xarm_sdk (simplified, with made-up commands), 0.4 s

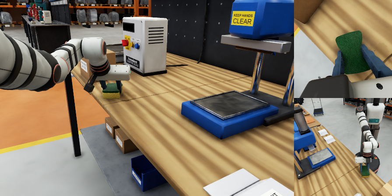R 676 -52 884, 52 11 -84, 22 -98 1, 47. Camera -71 -432 1175, 89 26 -37, 28 -96 1
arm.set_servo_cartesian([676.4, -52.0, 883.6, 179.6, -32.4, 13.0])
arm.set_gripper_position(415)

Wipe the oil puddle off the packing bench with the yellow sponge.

arm.set_servo_cartesian([670.9, -70.1, 881.3, 180.1, -32.2, 12.8])
arm.set_gripper_position(402)
